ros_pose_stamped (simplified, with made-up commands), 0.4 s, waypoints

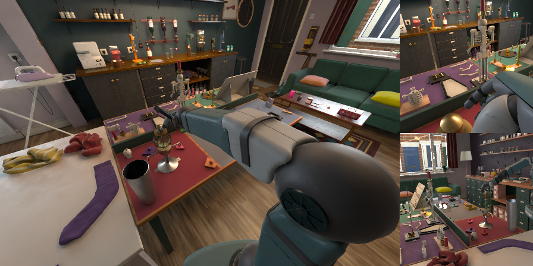R 565 257 1083, 24 67 -71, 94 -34 0, 39, tips 15 10 125, 15 84 125, 7 43 74. Camera 25 161 1455, 78 -11 -62, -14 -99 0
pose: {position: {x: 0.5652, y: 0.2571, z: 1.0828}, orientation: {x: -0.757, y: -0.529, z: -0.313, w: 0.221}}
gripper: {position: 0.0389}
thumb: {thumb_x: 0.0154, thumb_y: 0.0098, thumb_z: 0.1249}
index: {index_x: 0.0151, index_y: 0.0843, index_z: 0.1254}
middle: {middle_x: 0.0066, middle_y: 0.0431, middle_z: 0.0744}

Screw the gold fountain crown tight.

pose: {position: {x: 0.5649, y: 0.1835, z: 1.1340}, orientation: {x: -0.788, y: -0.481, z: -0.328, w: 0.200}}
gripper: {position: 0.0394}
thumb: {thumb_x: 0.0156, thumb_y: 0.0093, thumb_z: 0.1249}
index: {index_x: 0.0151, index_y: 0.0850, index_z: 0.1255}
middle: {middle_x: 0.0066, middle_y: 0.0431, middle_z: 0.0746}
